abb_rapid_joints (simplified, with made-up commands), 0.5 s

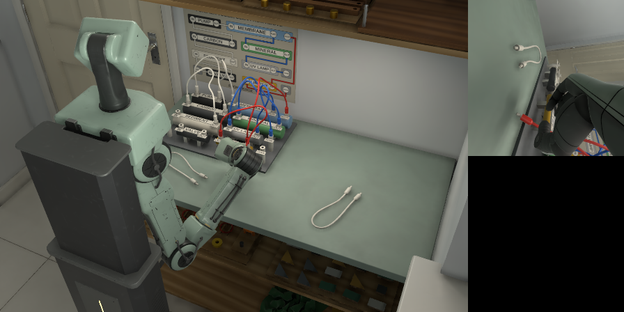R joints 25 1 127 54 -92 -99, 551 -16 69, 71 0 -71, 13 98 13, 12, tips 22 34 129, 23 79 130, 8 52 89, -13 48 79. Torso joints 557. Base. Camera -666 -653 1249, 67 36 -65, 44 -90 -4
MoveAbsJ [24.6,1.3,127.5,53.7,-92.4,-99.0], v10, fine, tool0;
g_MoveTo 12.0;
Set_thumb [22.2,34.3,128.8];
Set_index [23.2,78.6,130.3];
Set_middle [8.2,52.2,89.3];
Set_ring [-13.4,48.4,79.4];
Set_torso [556.8];
Set_base [0.0,0.0,0.0];

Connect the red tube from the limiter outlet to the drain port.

MoveAbsJ [24.2,1.6,125.2,53.0,-91.0,-100.4], v30, fine, tool0;
g_MoveTo 11.7;
Set_thumb [22.4,34.5,128.5];
Set_index [22.7,78.4,130.1];
Set_middle [8.2,52.3,89.5];
Set_ring [-13.4,48.4,79.5];
